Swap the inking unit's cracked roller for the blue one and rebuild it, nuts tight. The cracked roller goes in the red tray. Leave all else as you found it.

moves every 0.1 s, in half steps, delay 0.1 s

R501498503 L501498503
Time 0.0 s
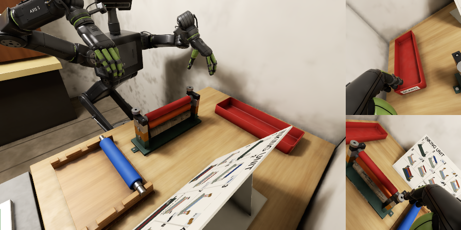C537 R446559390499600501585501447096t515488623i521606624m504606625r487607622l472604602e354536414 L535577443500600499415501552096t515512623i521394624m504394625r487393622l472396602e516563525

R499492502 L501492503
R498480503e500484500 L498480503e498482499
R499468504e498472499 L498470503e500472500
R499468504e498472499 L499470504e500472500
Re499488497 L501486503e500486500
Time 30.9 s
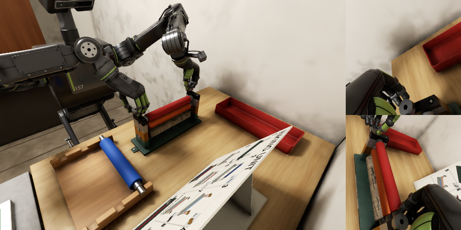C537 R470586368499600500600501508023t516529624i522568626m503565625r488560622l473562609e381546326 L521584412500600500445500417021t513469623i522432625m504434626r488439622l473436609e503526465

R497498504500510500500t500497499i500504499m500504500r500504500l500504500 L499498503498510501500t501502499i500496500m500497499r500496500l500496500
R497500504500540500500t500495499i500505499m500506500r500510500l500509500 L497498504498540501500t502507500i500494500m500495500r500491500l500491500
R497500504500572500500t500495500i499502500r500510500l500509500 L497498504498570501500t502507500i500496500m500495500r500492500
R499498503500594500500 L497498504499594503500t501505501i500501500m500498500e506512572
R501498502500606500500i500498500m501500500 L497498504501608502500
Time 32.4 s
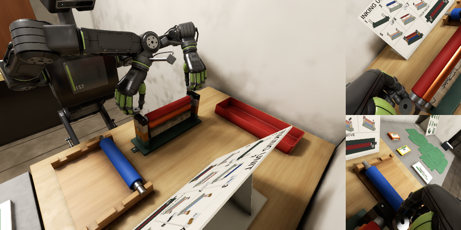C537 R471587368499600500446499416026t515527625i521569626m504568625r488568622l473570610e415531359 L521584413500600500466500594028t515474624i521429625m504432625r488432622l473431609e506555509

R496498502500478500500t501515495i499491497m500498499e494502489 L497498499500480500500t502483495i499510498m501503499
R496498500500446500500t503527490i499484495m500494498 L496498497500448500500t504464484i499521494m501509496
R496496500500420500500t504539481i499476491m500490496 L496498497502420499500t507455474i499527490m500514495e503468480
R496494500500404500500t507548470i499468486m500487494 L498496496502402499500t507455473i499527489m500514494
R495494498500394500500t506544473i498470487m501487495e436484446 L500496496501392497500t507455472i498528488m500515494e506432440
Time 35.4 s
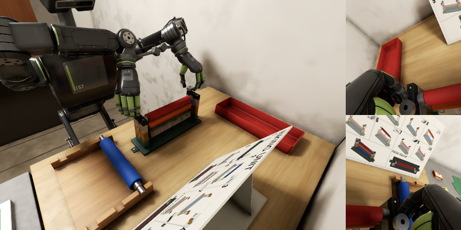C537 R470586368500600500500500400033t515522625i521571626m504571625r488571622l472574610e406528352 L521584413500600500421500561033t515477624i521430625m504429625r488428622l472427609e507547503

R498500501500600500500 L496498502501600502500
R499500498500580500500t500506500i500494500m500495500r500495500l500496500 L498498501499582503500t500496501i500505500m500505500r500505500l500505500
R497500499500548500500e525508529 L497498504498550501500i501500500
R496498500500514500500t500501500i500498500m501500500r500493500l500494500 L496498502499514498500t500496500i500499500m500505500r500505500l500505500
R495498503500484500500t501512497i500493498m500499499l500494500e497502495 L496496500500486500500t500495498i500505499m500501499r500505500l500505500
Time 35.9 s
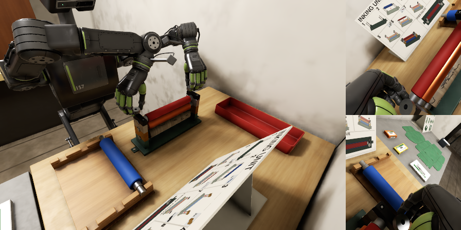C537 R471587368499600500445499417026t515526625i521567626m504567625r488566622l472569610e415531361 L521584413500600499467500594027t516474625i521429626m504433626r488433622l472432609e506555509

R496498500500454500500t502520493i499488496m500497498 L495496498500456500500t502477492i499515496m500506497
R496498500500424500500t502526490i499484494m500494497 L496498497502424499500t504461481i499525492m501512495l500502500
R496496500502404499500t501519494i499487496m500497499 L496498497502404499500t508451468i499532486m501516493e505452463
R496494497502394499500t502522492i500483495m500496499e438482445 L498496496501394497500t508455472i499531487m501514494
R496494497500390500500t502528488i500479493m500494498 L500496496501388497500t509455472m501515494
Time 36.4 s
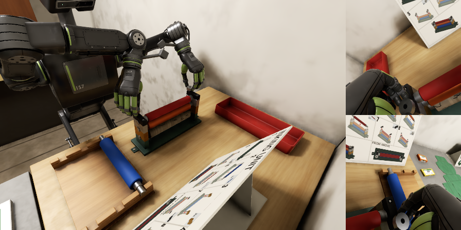C537 R470587369499600500512500401021t516531623i521568626m504566624r488563622l472565610e405528350 L520584413499600500415500553019t514467622i519432625m504434624r488437622l472435609e507546501

R497494499499388498500t503530487e429520425 L501496497502386499500t508460477i501528490m501513495
R497494499502386499500t503532486i499476491m501491497r500497500l500497500 L503496496500386500500t505466482i503524492m501510496
R499494498502386499500t503529488i498478493m501492498 L503498496501386497500t503472487i501520494m500507497e492442395
R500492500500388500500t502521493i498483496m501494499 L503498496501386497500t504479492i498515495m500505498
R498492501500394500500t501515495i498487496m500496499 L501498497502392499500t506486496i498510497m500503499e485466408
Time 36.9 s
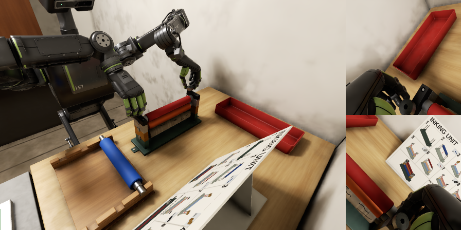C537 R470587368499600500587501451020t515531624i521567626m504565624r488561622l472562610e389535334 L520584412500600500407500463019t512468623i522433625m504435624r488437622l472435609e507532481

R498494501502404499500t501510497i500490497m500497499 L502498499501402502500t505493499i499506499m500501500e480468422
R498494501501432497500t500504499i500496499m500499500 L501498497500430500500t502497500i500502500
R496494502499464498500t500500499i500501500m500501500r500501500l500501500 L501498497500464500500t500499499i501499500m500499500r500499500l500499500
R497494504500498500500t500498500i500503500m500503500r500504500l500504500 L500498500500498500500t500502499i501498499m500498499r500497500l500497500
R497496504500526500500t500496500i500505500m500505500r500506500l500506500 L497498504498526501500t500504499i500496499m500496499r500494500l500494500
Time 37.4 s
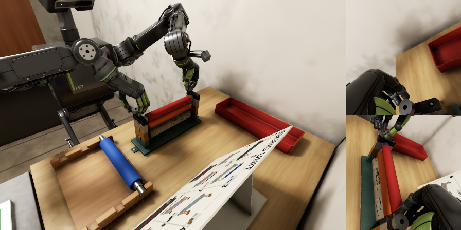C537 R470586368500600500599500510024t515529624i521569626m504566625r488561622l472562610e381546325 L521584412500600500447500415023t511471623i522431625m504433625r488437622l472435609e504526464

R497500504500560500500t500494501m500506500r500510500l500510500 L496498505499560503500t502507500i499495500m500495500r500493500l500492500e501500543
R499502503501588502500t500495500i500501499m500502500 L497498504499586503500t502506502i499499501m500497501
R499500503500604500500t500497500i500499499 L497498504501602502500t502503502m500500501
R501498502498610501500i500498500 L497498504498610501500i500502500e510536597
R501500502498612501500 L497498504498612501500t501500500
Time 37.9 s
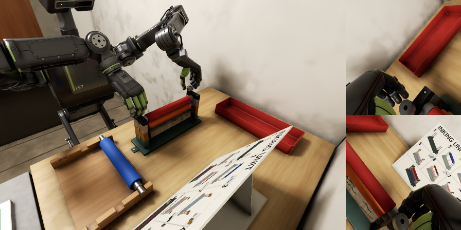C537 R470586368499600500577501436033t515523624i521572625m504570625r488572622l472573610e391534336 L521584412499600500402499479033t514477624i521429626m503429625r488429622l472426609e505530483

R500500500500614500500 L496498502498614501500t501500500
R498500501500614500500e574472580 L496498502500612500500
R497500499498610501500 L496498502500608500500
R497498499498606501500 L496498502501604502500
R499500498500602500500 L498498501499602503500
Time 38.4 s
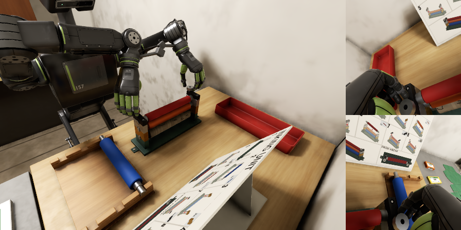C537 R470586369500600500495500400033t515522624i521571626m504570625r488572622l472573610e406528351 L521584413500600500425500566033t515477624i521429625m504429625r488429622l472426609e507546503

R499500498500586500500t500504500i500494499m500496500r500495500l500495500 L498498501498588501500t500495500i500505500m500505500r500505500l500505500
R497500499500556500500e527508533 L497496504497556499500
R496498500500520500500t500504500i500499500m500496500r500495500l501495500 Lt500495500i500505500m500505500r500504500l500505500
R495498503500488500500t500503500 L496496500500490500500t501491498i499505499m501502499r500504500l500504500
R495498503500460500500t501509498i499494499m500498499r500496500l500496500e487502477 L495498498503462501500t503474490i499514495m501506497
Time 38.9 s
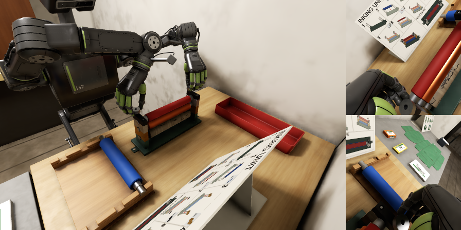C537 R471586368499600500446499416026t515527624i521568626m504566625r488566622l472568610e415531361 L521584413500600499467501594025t515472624i521432626m503433626r488434622l472432609e506555509

R496496500500430500500t503528490i499483495m501493497 L495498498502430499500t505466484i499520493m501509496
R497498499502408499500t506543477i499472489m501488495 L496498497502408499500t504469486m500510496
R497496499502396499500t506544475i499471488m501488495e439478451 L499496498499396498500t505465482i499522492m500512495e506442449
R497496499500390500500t506541477i499470488m500486495r500497500l500498500 L501496497501388497500t505467484
R497494499500388500500t505536482i500473491m500488496 L501496497502386499500t504473488i498518494m501510496e500422409
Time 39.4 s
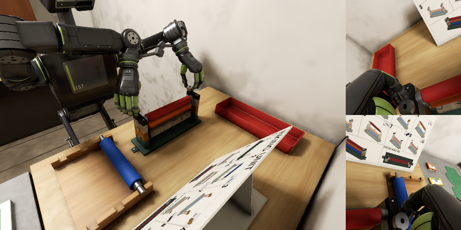C537 R470587369499600500528500404019t516532623i515568625m503564624r488562622l472564610e402528348 L520584413500600500407500538020t515468623i523433625m503433625r488437622l472434609e507543498

R499494498502388499500t503530486i505477492m501491497e428538419 L503496496500386500500t503475490i497516495
R499494498502388499500t500523491i506480494m502494498 L503496496499386498500t503480492i498513496m501507497
R500494500500388500500t499515495i503485496m501496499 L502496499502386499500t502483494i499511497m501506498
R499494503499392498500t500509497i500489497m500498499 L502498499502392499500t503485495e489468406
R499494503502400499500t501506498i499493498m500499499 L500498500502398499500i499510497m500505498e478464419
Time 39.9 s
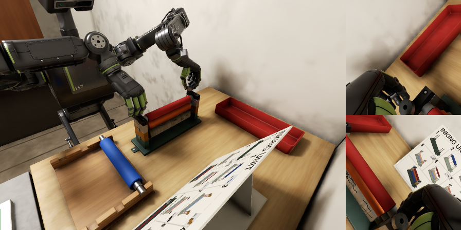C537 R470586368499600499594501465020t514531623i522568626m504564625r488560622l472562610e387537332 L521584412500600500415500448021t514469623i522433625m504433625r488437622l472434609e506531477

R497494504502424499500t501503500i500497500m500499500 L500496500500422500500t502493498i499504499m500502499
R497494504501456497500t501501500i500501500m501500500 L499496498500456500500t501500500i500499500m500499500
R497494504499480498500t500499500i500503500m500502500r500503500l500503500 L500496500498482501500t500503500i500497500m500498500r500497500l500497500
Rt500497500i500505500m500504500r500505500l500505500 L498498501498494501500t500504500i500496500m500497500r500495500l500495500
R496498502t501494500i500505500m500506500r500511500l500510500 Lr500496500
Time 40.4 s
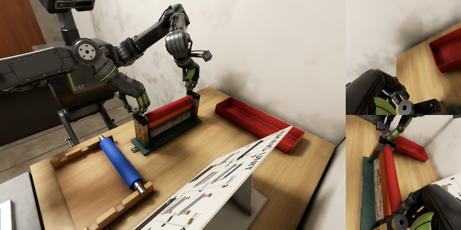C537 R470586368500600500599500513025t513528624i522570626m504566625r488562622l472564610e381547325 L521584412500600500449500414026t514472623i522431625m504430625r488435622l472432609e504526464

Ri500500499m500506500l500509500 Lt500504500i499500500m500499500r500495500l500495500
Rt501497500m500503500 Lt501503501m500501500
Ri499498500m501500500l501502499 L497498499t501503501i500501500
R497500499m500499500
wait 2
R497498499500516500500 L496498502500516500500e498494508
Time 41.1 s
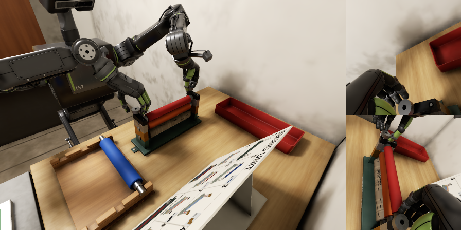C537 R470586368500600500599500513034t515523624i521571626m504571625r488572622l473574609e381547325 L521584412500600499449499414032t515477624i522430625m504430625r488429622l472426609e504527464

R497498499500536500500 L496498505500534500500
R496498502500564500500 L495496507500564500500
R497500504500588500500 L497496506500588500500m500499500
R500498504500602500500e551436554 L497498504500604500500i499499500e508520585
R502498504500610500500 L499498503498610501500
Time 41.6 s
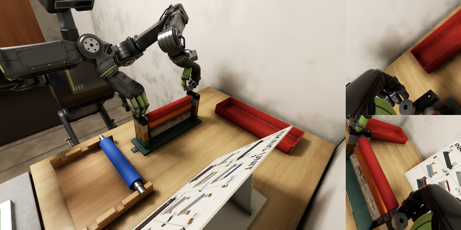C537 R470586368499600500592501460034t515523624i521571626m504571625r488572622l473574609e387536332 L521584412500600500412500452032t515477624i522430625m504429625r488429622l472426609e505528478

R501498502500614500500 L497498504499612503500
R501500502500614500500 L497498504500612500500e507568604
R498500501500612500500e574476580 L498498501500610500500
R497500499498610501500 L496496500500608500500
R497500499500606500500 L496496502498606501500
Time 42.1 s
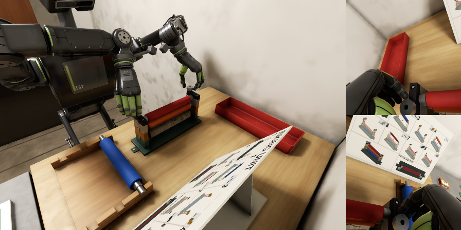C537 R470586368500600500512500401034t515523624i521571626m504571625r488572622l473574609e406528352 L521584413500600500414500551033t515477624i521429625m503429625r488429622l472426609e506546503

R498500501500600500500 L496498502499602503500
R500500500500582500500t500504500i500494500m500495500r500495500l500495500 L498498501498584501500t500496500i500504500m500505500r500505500l501505500e496532525
R499500498500552500500e528508530 L498496501500552500500
R496498497500518500500t500504500i500498499m500495500r500495500l500495500 L496496502500518500500t500496500i500499500m500505500r500504500l500505500
R494498501500486500500t500503500i500500499e497502495 L496498500500488500500t500497500i500503500m501500500r500504500l500504500
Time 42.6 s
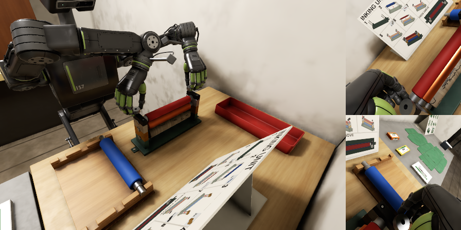C537 R471587368499600499445499417026t515526624i521567626m504567625r488567622l473569609e415531361 L521583413500600500468500595027t515474624i521430626m503433625r488433622l473431609e506553509

R495498503500456500500t501511497i500491498m500497499r500494500l500494500 L496498500500458500500t502480494i500512497m501504498
R496496502502428499500t503530489i499480495m501493497 L495498498502428499500t505461481i499524492m501511495
R496496500502408499500t506544476i499471489m501488494 L496498497502406499500t506459477i499525490m500512495
R495496498500396500500t504536483i499475491m501490496e439482447 L498498496501394497500t506464481i499524491
R495494498500390500500i497475491m500488496r500498500l500498500 L500496496499390498500t507461478i499527489m501512495e509438424
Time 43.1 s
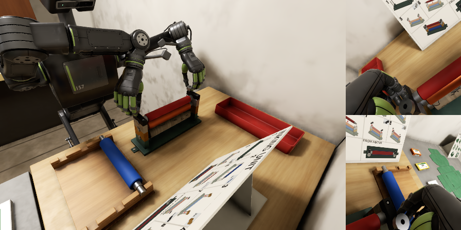C537 R470587368499600500490500401020t516531623i523566626m504565625r488561622l473563609e408529353 L521584413499600500428499570019t514467623i521432625m504434624r488437622l473434609e506549505

R496494497500388500500t503531487i495477492m500489497 L501496497499386498500t506465482i499525491m501511496
R496494497502386499500t501525490i497480493m501492497e428538419 L503498496502386499500t505471486i501520493m501509497e496430397
R496494497502386499500t499517494i500484495m502495498 L501498497502386499500t503477490i502516495m501506498e487432393
R496494497502388499500t498511497i500487497m502496499 L502496499502386499500t502482494i500512497m500503499
R497494499500394500500t497507498i499489497m501497499 L502498499502392499500t503487496i499509498m500503499e490472407
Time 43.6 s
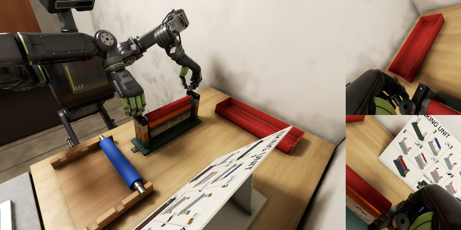C537 R470586368499600500581501441020t517531623i521567626m503565625r488559622l473561609e390534335 L520584412500600499403499474020t514468623i522432625m504435625r488437622l473434609e506531482

R497494499500402500500t498504499i499492498m501498499 L502498499502400499500t503490497i499507498m500502499
R496494500501428497500t500502499i500497499m500499499 L500498500502426499500t502495499i500503500m500501500e491490443
R496494500502460499500t501500500i500501500m500500499r500501500l500501500 L499498498500460500500t501500500i501499500m500499500r500499500l500499500
R496494500502496499500t501498500i500503500m500502500r500503500l500503500 L498498501500494500500t501502500i501497500m500497500r500497500l500497500e488484491
R498496501502524499500t500496500i500504500m500503500r500505500l500505500 L497498504501524502500t501504500i500496500m501496500r500495500l500495500e490484510
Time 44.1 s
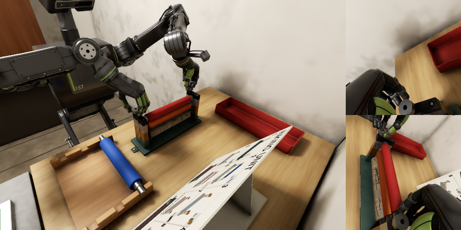C537 R470586368500600499599500510024t516529624i522569626m503567626r488559622l473561609e381547325 L521584412501600500447500416023t512470623i521432625m504433625r488437622l473434609e504527465

R498498501500556500500t499494500i499504499m500505500r500511500l500510500 L496496505501556502500
R499500503501584502500i499502499l500509500 L497498504499584503500t501504500i500501500m500499500r500495500l500495500
R500498504500604500500i499499500m501501500 L497498504498602501500i500502500
R502498504500612500500i500498500 L497498504498610501500t501503501
R501500502500614500500i500498500e572448572 L497498504498612501500i499500500
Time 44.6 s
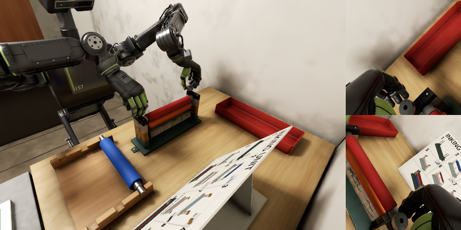C537 R470586368499600500584501446034t516523624i521572626m504572626r488571622l473573609e390534335 L521584412500600500406500467031t514476623i522430625m504430625r488429622l472427610e505530482

R500500500500614500500 L499498503500614500500
R500500500498612501500 L496498502500612500500t501500500
R498500501498610501500 L496498502501608502500e498576583
R498500501500608500500 L496498502501606502500
R497500499500602500500 L496496500498602501500
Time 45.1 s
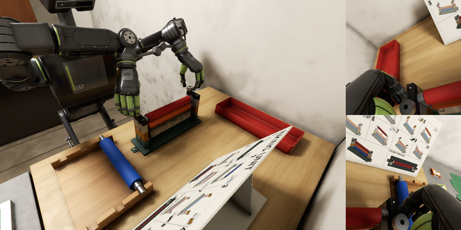C537 R470586368500600500497500400034t516522624i521571626m504571625r488571622l473573609e409529354 L521584413500600500423499564032t515477624i521430625m504430625r488429622l472426609e506549505

R497500499501590502500t499504501i500494500m500495500r500495500l500495500e548512549 L496496502498590501500t500496500m500504500r500505500l500504500
R497500499500558500500 L499496503498560501500
R497498499499524498500t500504500m500495500r500495500l500495500 L498496501500526500500t500496500m500504500r500505500l500504500
R496498500500492500500m500500499r500494500l500494500 L496500500500492500500t500499500i500502500m500499500r500503500l500504500
R496498502500464500500t501512497i499493498m500498499 L495498498500464500500t501483495i500510498m500504499
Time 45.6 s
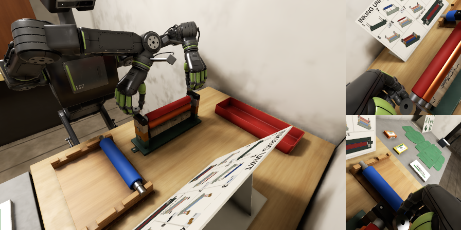C537 R471586368500600499445499417026t515526625i522567626m504566626r488566622l472568609e415531360 L521583413500600500468500595027t515473624i521429625m504433625r488434622l472430610e506554509

R496498502500432500500t501518495i499490497m500497499 L495498498502434499500t504464484i500521493m500510496e499474487
R496496500500410500500t501519494i499488496m500496499 L497498499502410499500t506455474i499527489m501515494
R495496498502398499500t501520493i500486495m500495498 L499496498501396497500t507456474i498527489m501516494
R496494497502392499500t501521493i500485495e432490439 L501496497499390498500t507454470i498530487m501517492
R497494499500388500500t501523492i499482495m500494498r500498500l500498500e428510428 L503496496500386500500t506458474i500528489m501516494
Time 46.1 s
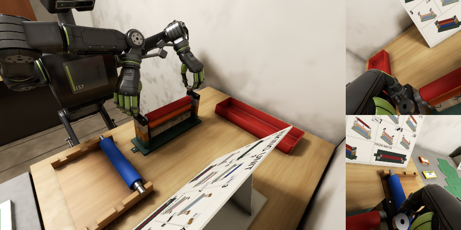C537 R470587368499600500505500400021t516529624i521566625m504565625r488561622l472563609e406528351 L520584413500600500418500558020t516467623i520432625m504433625r488435622l472433610e506546503

R497494499499386498500t501525490i499482494m500494498 L502496499502386499500t503463479i500524491m501513494
R497494499500386500500t500523492i499483495r500498500 L502498499502384499500t501469485i498519493m500510496
R497494499500386500500t499517495i499486496m500495499 L503496501502384499500t500476490i500515495m500508497e489452397
R497492499502392499500t499512497i499488497m500496499 L503496501502390499500t499483494i500511497m501505498
R496492500502398499500t499508498i499491498m500498499 L501498502502398499500t499487496i500508498e489478417
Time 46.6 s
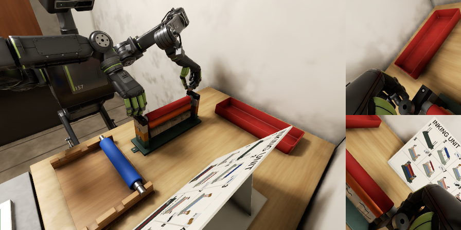C537 R470586368498600499589501455021t516530624i522567626m504564625r488559622l472561609e387536332 L521584412500600499409499458020t516468623i521433625m503433625r488435622l472433610e506529477

R496494500501422497500t499504499i500495499m500499499 L498498501502420499500t501493498i499504499m500503499
R496494502501452497500t500499500i500499500m500500499 L498498501500452500500t502499500i499499500m499501500e490490462
R496494502502480499500t500497500i500501500m500502500r500503500l500503500 L498498501501478502500t502501500i499497500m499499500r500497500l500497500
Rt501496500i500503499m500504500r500505500l500505500 Lt502503500i500496500m500496500r500495500l500495500
Rt500495500i500504499m500505500r500512500l500511500 Li500496500l500495500
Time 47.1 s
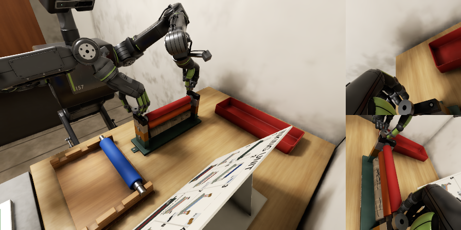C537 R470586368500600499599500512025t515528624i522570626m503567625r488561622l472563609e381547325 L521584412500600500449500414025t515471624i521431625m503431625r488434622l472432610e503526464

Rt500496500m501505500 L497498499t501502500i500498500m500499500
R500498500500500500500i499500499m501502500 Lt500504500i500502500m500501500r500497500l500497500
Ri499499500 Lr500498500l500498500
R498498501500502500500i500499500 L497498499499504498500t499503501i500501501m501500500
R498498501500516500500 L496498502497518499500t499502501
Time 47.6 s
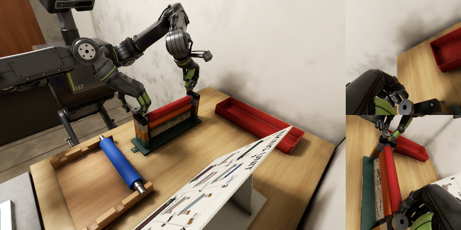C537 R470586368500600500599500512033t515523624i521572625m504571625r488572622l472573609e381547325 L521584412500600500449500414030t516475623i521430625m503430625r488429622l472426610e503526463

R498498501500536500500 L496496505498536501500
R497500504500566500500 L497496506501566502500
R497500504500592500500 L497498504500590500500
R499498503500606500500 L497498504498604501500e509522586
R501498502500610500500 L497498504498610501500
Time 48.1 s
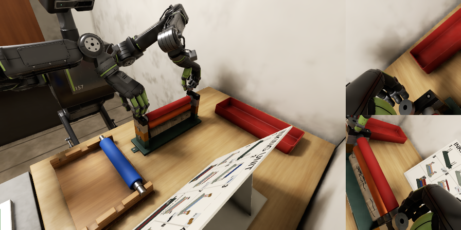C537 R470586368499600500591501458033t515523624i521571625m504571625r488572622l472573609e387536333 L521584412500600500411500454033t515477624i521429626m504429625r488429622l472426610e505529479

R501500502500612500500 L497498504500612500500
R501500502500614500500 L497498504500612500500e505568605
R498500501498612501500e573472583 L496498502500610500500
R497500499498610501500 L496496502500610500500
R497498499500606500500 L496496502501606502500
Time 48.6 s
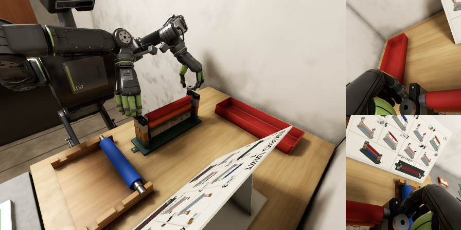C537 R470586368500600500511500401033t515523624i521571625m504571625r488572622l472573609e406528352 L521584413500600500415500553033t515477624i521429626m504429625r488429622l472426610e506546504

R497500499500600500500 L498498501499600503500
R497500499500580500500t500504500i500495500m500496500r500495500l500495500 L498498501498580501500t500495500i500506499m500505500r500505500l500505500
R497500499500550500500e525508529 L497498504498550501500
R497498499500514500500t500504500i500495500m500496500r500495500l500496500 L496496502500514500500t500495500i500501500m500505500r500505500l500505500
R496496500500484500500t500499500i500499500m500501500e496502493 L494496501500484500500t501488497i500509498m500502499r500504500l500505500
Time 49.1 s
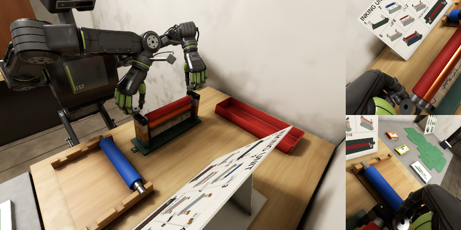C537 R471586368499600499444499417026t515526624i521567625m504568625r488567622l472569609e415530361 L521583413500600499468501595026t515473624i521431626m504433625r488433622l472431610e506555509

R496498500500454500500t502521493i499488496m500496498r500496500l500497500 L493498499502454499500t503470488i499519494m500507497e497478495
R496498502502424499500t505542480i499477491m500489496 L495500498502426499500t505461480i499526491m500511495
R496496502502404499500t508552466i499468485m500485494 L496498497502406499500t506465482i499524491e508462461
R496494497500394500500t508549468e437482448 L498496496502394499500t507465483i498526491m501512496r500503500l500503500
R496494497500390500500t507547470i498466485m501486495r500498500l501497500 L500496496502386499500t507469485i498524492m501511496
